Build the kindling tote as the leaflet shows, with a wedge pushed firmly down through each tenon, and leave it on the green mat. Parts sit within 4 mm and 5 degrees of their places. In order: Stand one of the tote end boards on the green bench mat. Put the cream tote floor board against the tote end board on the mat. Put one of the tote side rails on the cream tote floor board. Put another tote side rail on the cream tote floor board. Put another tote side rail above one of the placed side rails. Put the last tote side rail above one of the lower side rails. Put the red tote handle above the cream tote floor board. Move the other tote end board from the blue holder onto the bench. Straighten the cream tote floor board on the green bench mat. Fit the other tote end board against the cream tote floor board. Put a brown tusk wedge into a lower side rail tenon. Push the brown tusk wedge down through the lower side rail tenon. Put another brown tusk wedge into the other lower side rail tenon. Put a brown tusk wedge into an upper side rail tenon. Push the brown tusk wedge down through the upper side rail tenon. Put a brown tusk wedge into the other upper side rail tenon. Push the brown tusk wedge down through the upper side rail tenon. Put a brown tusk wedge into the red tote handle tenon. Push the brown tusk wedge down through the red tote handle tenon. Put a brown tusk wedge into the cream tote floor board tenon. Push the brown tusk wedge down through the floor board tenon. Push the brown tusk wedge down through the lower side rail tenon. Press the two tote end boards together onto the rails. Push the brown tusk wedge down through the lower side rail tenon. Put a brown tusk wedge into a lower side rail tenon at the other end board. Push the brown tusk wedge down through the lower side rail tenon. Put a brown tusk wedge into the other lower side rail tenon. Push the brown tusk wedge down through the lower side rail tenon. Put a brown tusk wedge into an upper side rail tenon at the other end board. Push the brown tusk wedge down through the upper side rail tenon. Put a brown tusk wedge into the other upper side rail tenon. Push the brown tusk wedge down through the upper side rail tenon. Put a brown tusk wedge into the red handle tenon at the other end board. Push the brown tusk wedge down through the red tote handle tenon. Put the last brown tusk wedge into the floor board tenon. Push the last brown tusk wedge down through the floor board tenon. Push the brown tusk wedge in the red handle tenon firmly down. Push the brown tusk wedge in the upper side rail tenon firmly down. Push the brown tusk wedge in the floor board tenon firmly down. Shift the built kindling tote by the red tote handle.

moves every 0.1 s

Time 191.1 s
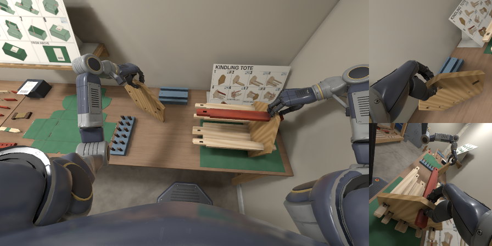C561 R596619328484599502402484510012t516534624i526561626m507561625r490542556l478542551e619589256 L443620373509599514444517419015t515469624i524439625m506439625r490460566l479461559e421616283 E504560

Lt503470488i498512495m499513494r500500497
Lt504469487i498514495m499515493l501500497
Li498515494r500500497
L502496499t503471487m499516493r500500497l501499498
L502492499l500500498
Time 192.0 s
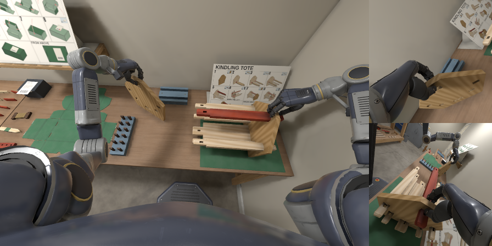C561 R596619328484599501402484510012t516534624i526561626m507561625r490542556l478542551e619589255 L443615373509599514444517419012t515467624i524440625m508440625r490460559l479460554e419614285 E504560

L502481499
L502487499t504470487r499499499l500499498
L502492499
Le496498500
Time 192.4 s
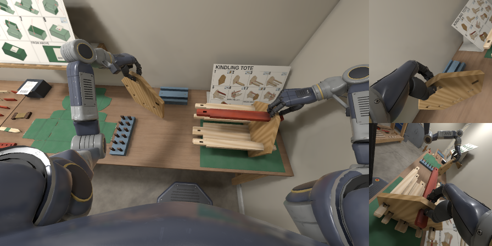C561 R596619328484599502402484510012t516534624i526561626m507561625r490542556l478542551e619589255 L443608373509599514444517419012t516467624i523440625m508440625r490458557l478459551e418612288 E504560

Lr500499499
hold
hold
hold
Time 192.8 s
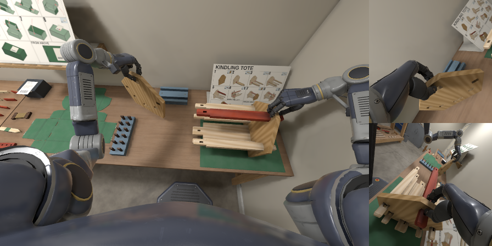C561 R596619328484599502402484510012t516534624i526561626m507561625r490542556l478542551e619589255 L443608373509599514444517419012t516467624i523440625m508440625r490458556l478459551e417611287 E504560

L503497499
L504496499
hold
hold
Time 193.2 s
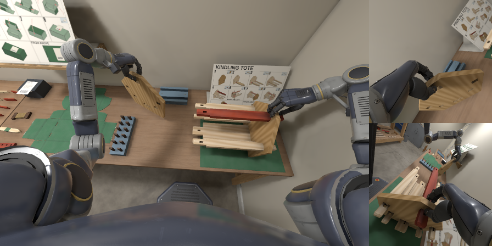C561 R596619328484599502402484510012t516534624i526561626m507561625r490542556l478542551e619589255 L444608373509599514444517419012t516467624i523440625m508440625r490458556l478459551e418611288 E504560

hold
Lt504470487r500499500
hold
Lt503470486
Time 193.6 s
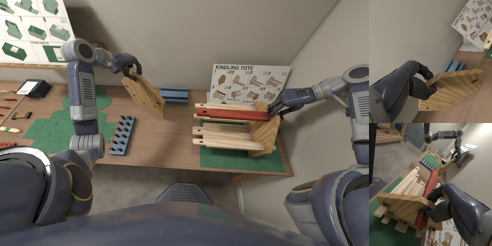C561 R596619328484599502402484510012t516534624i526561626m507561625r490542556l478542551e619589255 L444608373509599514444517419012t516467624i523440625m508440625r490457556l478459551e418611288 E504560

hold
Lt501470486
hold
hold
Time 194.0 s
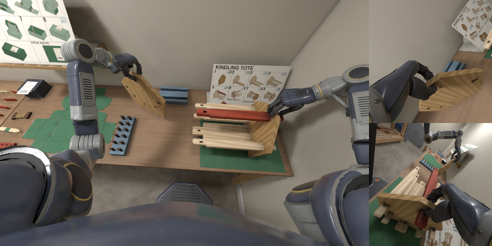C561 R596619328484599502402484510012t516534624i526561626m507561625r490542556l478542551e619589255 L444608373509599514444517419012t516467624i523440625m508440625r490457556l478459551e418611288 E504560

hold
hold
L506497495500502500500
L510498491500506500500
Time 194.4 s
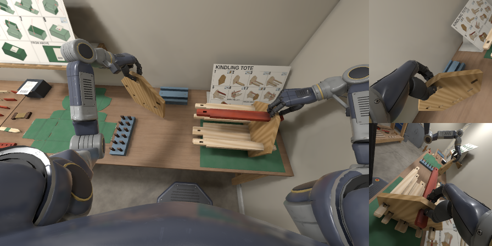C561 R596619328484599502402484510012t516534624i526561626m507561625r490542556l478542551e619589255 L444608372510599514444517419012t516467624i523440625m508440625r490457556l478459551e418611287 E504560

L516498485500511501500
L522498479500515501500
L525497477500518500500
L526498476500518501500
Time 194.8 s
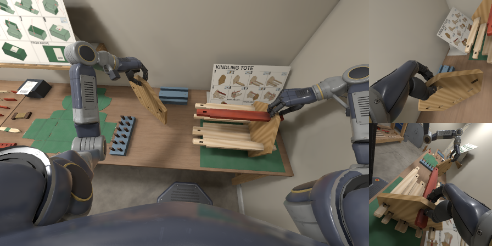C561 R596619328484599502402484510012t516534624i526561626m507561625r490542556l478542551e619589255 L452608364512599511427516434012t516467624i523440625m508440625r490457556l478459551e419613286 E504560

L526498476500518501500
L527499476500519500500
L528499477500519500500
L528500478500518501500
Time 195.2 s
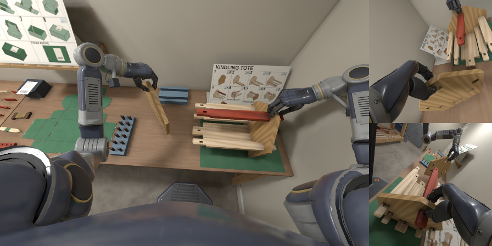C561 R596619328484599502402484510012t516534624i526561626m507561625r490542556l478542551e619589255 L464609354514599508411516457012t516467624i523440625m508440625r490457556l478459551e421614286 E504560

L529500478500518500500
L529501478499519499500
L526502479500518498500
L522503482500517496500
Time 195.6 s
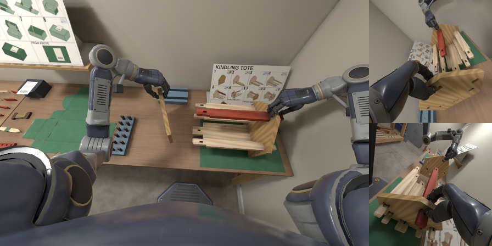C561 R596619328484599502402484510012t516534624i526561626m507561625r490542556l478542551e619589255 L475611344516599504403517484012t516467624i523440625m508440625r490457556l478459551e424615287 E504560

L516504485500516493500
L511505487500514490500
L512506489500512490500
L516507491501510492500
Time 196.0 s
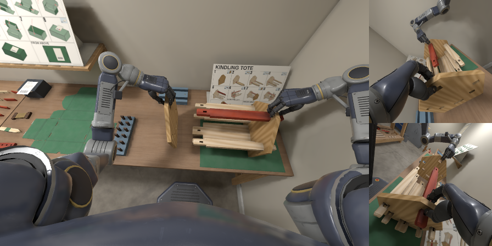C561 R596619328484599502402484510012t516534624i526561626m507561625r490542556l478542551e619589255 L482614338529596500405529506012t516467624i523440625m508440625r490457556l478459551e426617285 E504560

L517506494500506495500
L515504496500503497500e502501498
L509501498e499500499
hold
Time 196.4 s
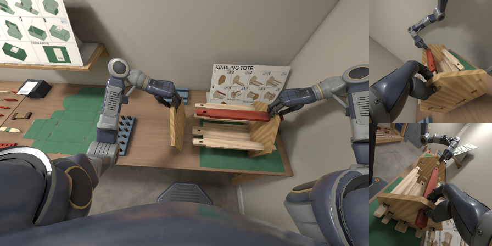C561 R596619328484599502402484510012t516534624i526561626m507561625r490542556l478542551e619589255 L487617337534594498407534512012t515467624i523439625m508440626r490457556l478459551e428619283 E504560

hold
hold
hold
hold
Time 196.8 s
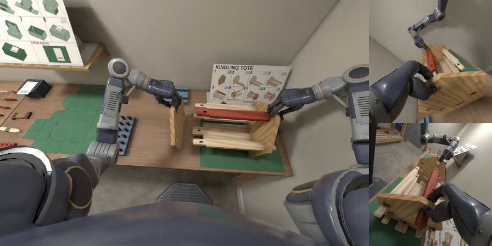C561 R596619328484599502402484510012t516534624i526561626m507561625r490542556l478542551e619589255 L487617337534594498407534512012t515467624i523439625m508440626r490457556l478459551e428619283 E504560

hold
hold
L500498499
hold
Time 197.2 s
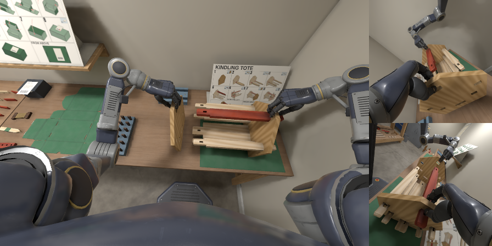C561 R596619328484599502402484510012t516534624i526561626m507561625r490542556l478542551e619589255 L487617337534594498407534512012t515467624i523439625m508440626r490457556l478459551e428619283 E504560

hold
hold
L503498499
L505498499
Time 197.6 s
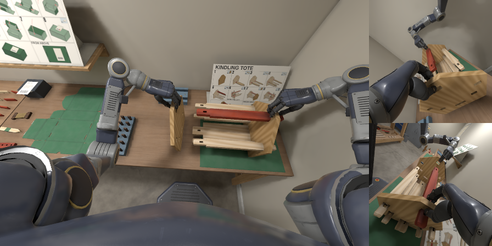C561 R596619328484599502402484510012t516534624i526561626m507561625r490542556l478542551e619589255 L487617337534594498407534512012t515467624i523439625m508440626r490457556l478459551e428619283 E504560

L507498498
L509499498500499500500
L510500499
L510500499
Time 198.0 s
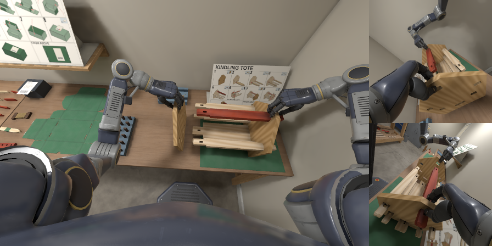C561 R596619328484599502402484510012t516534624i526561626m507561625r490542556l478542551e619589255 L490617336534594498407534511012t515467624i523439625m508440626r490457556l478459551e429619283 E504560

L510500499499499500500
L511499498
L511499498
L510500498
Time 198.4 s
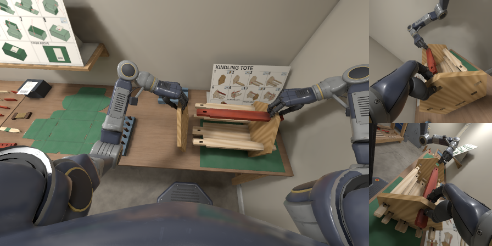C561 R596619328484599502402484510012t516534624i526561626m507561625r490542556l478542551e619589255 L495618336534594498406534510012t515467624i523439625m508440626r490457556l478459551e430619283 E504560

L510500499500499499500
L510500499
L510499499
L509499499
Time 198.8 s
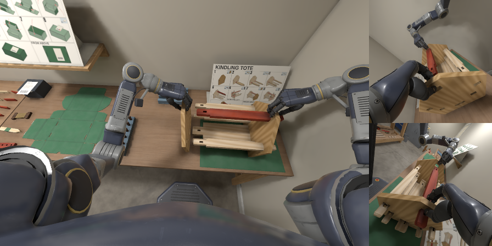C561 R596619328484599502402484510012t516534624i526561626m507561625r490542556l478542551e619589255 L498619336534594498406534509012t515467624i523439625m508440626r490457556l478459551e432620283 E504560

L507499499
L505498499
L502498499
hold
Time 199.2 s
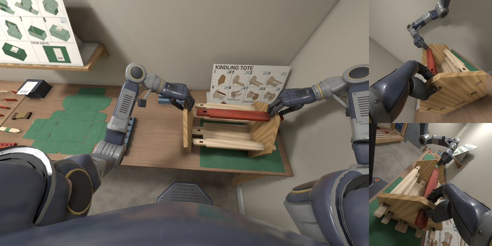C561 R596619328484599502402484510012t516534624i526561626m507561625r490542556l478542551e619589255 L501620336534594498406534509012t515467624i523439625m508440626r490457556l478459551e432620283 E504560

hold
L501497499
hold
L502498499499499500500
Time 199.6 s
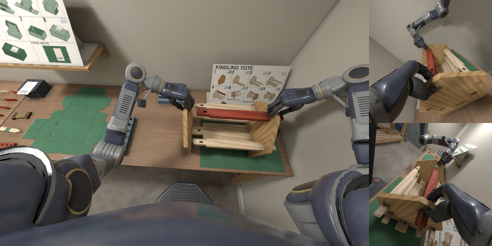C561 R596619328484599502402484510012t516534624i526561626m507561625r490542556l478542551e619589255 L501620336534594498406534509012t515467624i523439625m508440626r490457556l478459551e432620283 E504560

L504498499
L506498499
R502508498 L507497499
L507497499
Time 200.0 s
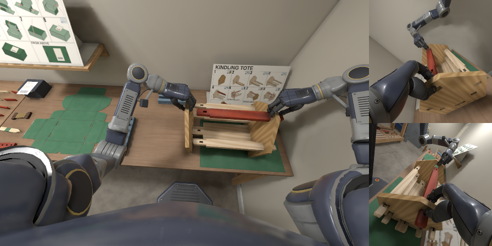C561 R596619328484599502402484510012t516534624i526561626m507561625r490542556l478542551e619589256 L503620335534594497406534508012t515467624i523439625m508440626r490457556l478459551e433620284 E504560

L507498499
L507498499
L506498499
L505499499
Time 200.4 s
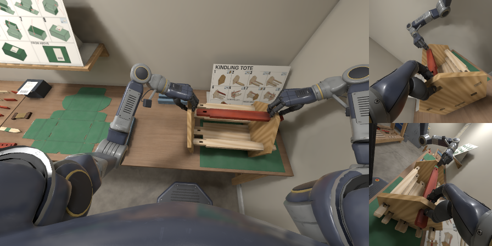C561 R596619328484599501402484510012t516534624i526561626m507561625r490542556l478542551e619589255 L505620335534594498406534508012t515467624i523439625m508440626r490457556l478459551e434620284 E504560

L503501499
hold
L501501499
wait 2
R503509498499500499500 L502501499
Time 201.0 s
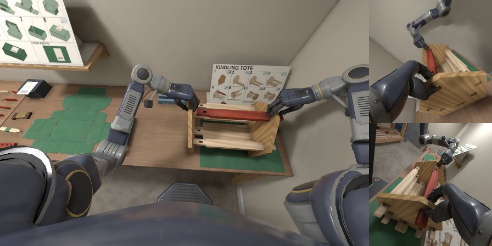C561 R596619328484599502402484510012t516534624i526561626m507561625r490542556l478542551e619589256 L506620335534594498406534508012t515466623i523439625m508439626r490457556l478459551e434620284 E504560

L504501499500500501500
L506500498500500502500
L508500498500500503500
R503508498 L510501498500500503500
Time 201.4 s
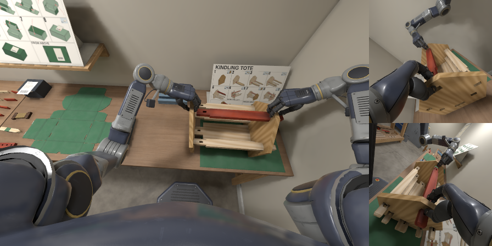C561 R596619328484599501402484510012t516534624i526561626m507561625r490542556l478542551e619589256 L508620335531595498405531508012t515466623i523439625m508439626r490457556l478459551e435619286 E504560

L510501498501501503500
L509501498500501503500
L509501499500500503500
R502508498499500499500 L509501498500500503500
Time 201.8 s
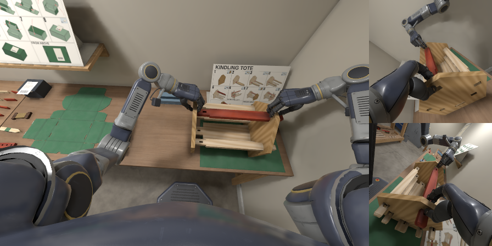C561 R596619328484599501402484510012t516534624i526561626m507561625r490542556l478542551e619589256 L511620335527596498404527508012t515466623i523439625m508439626r490457556l478459551e436618288 E504560

R501508498499500498500 L507501498500500502500
R500508498 L505501499500500501500
R498508498499500498500
R497508499499500497500
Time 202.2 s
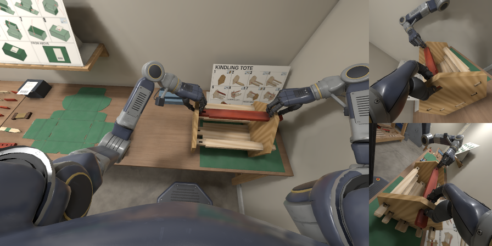C561 R595619328486599501401486510012t516534624i526561625m507561625r490542556l478542551e618589256 L513620335525597498403525508012t515466623i523439625m508439626r490457556l478459551e436617290 E504560

R496507499
R496505499499500498500 L500500499
R497503499e501499499 L500499499
R499501498e501499499
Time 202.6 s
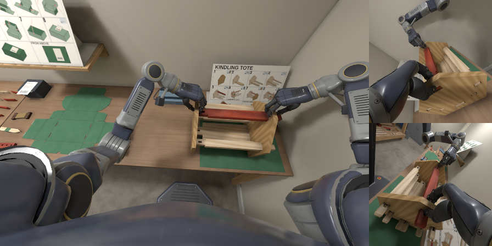C561 R593619328489599501401488510012t516534624i526560625m507561625r490542556l478542551e619588256 L512620335524597498403524508012t515466623i523439625m508439626r490457556l478459551e436617290 E504560

R500500498 L501498499
L500498499
hold
hold
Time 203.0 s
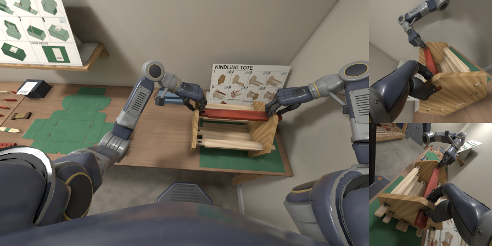C561 R593619328489599500401489510012t516534624i526560625m507561625r490542556l478542551e618588255 L512620334524597498403524508012t515466623i523439625m508439626r490457556l478459551e435617289 E504560

R498504498t502515495i498491497m499492497 L499501499500500500500t502485495i499508498m499508497
Rt501500500i500499500m500499500 Lt500499500i500501500m500501500
Rt500499500i500502500m500501500 Lt500501500i500499500m500499500
R500504499t500498500i500503500m500503500 Lt500503500i500497500m500498500
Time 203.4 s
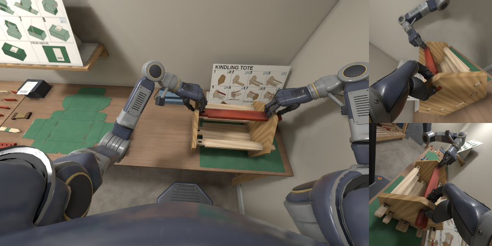C561 R593620328489599500401489510016t516532624i526562626m507563626r490542556l478542551e618589255 L513620335524597498403524508016t515469624i523437626m508438626r490457556l478459551e436617290 E504560

Rt500497500i500504500m500504500 Lt500503499i500496499m500496499
Rt500492500i500507500m500507500r500499502l500499501 Lt500507500i500492500m500491499r500501502l500501501
Rt499484500i499511499m500511499r500498506l500499504 Lt500513500i500490500m499488499r500500504l501502505
Rt499482500i498509499m499508499r500499505l500499503 Lt500510501m499491500r500501504l500501504
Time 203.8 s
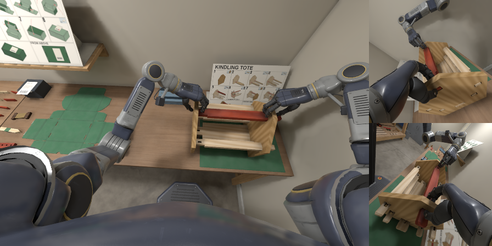C561 R593620328489599500401489510031t516526623i526572625m507572625r490541560l478540554e618589255 L512620335524597498403524508036t515478624i523428626m507427625r490457559l479460554e436617289 E504560

Rt499484501i498505500r500499503l501499505 Lt500505501m499496500l500501503
Rt499487501r500500502l500500503 Lr500503504l500501504
R500500499r500500502l500500503 L500498499r500502504l501501504
R500497499r500500502 L500495499i501500500r500501505l501500504
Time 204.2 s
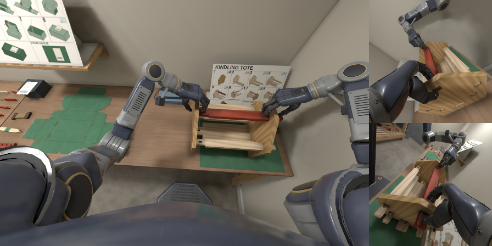C561 R593619328489599500401489510045t515514624i524575625m506574625r490541563l478540558e618588255 L513619335524597498403524508040t515481625i523426626m507425625r490460564l479461558e436617290 E504560

R500492499r500500502 L500490499r500500502
R499485499t500502500r500500502l501500501 L499485499r500500502
R498479498t500507500r500500502e504488503 L496482499
R498476498t500508500r500500502l500499501 L494480499
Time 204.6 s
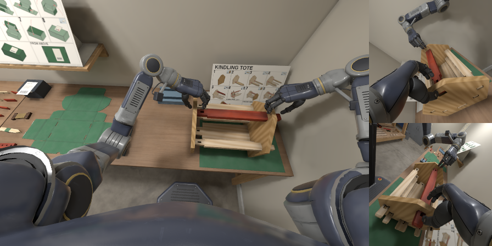C561 R593613327489599500401489510044t515515624i524575625m506574625r490540565l479540559e619586256 L512613334524597498403524508040t515481625i524426626m507425625r490460566l479461560e435615292 E504560

R499479499l500499501 L488481499
R499484499 L479482500
R499490499 L477485500
R498495499 L482490500e490496503
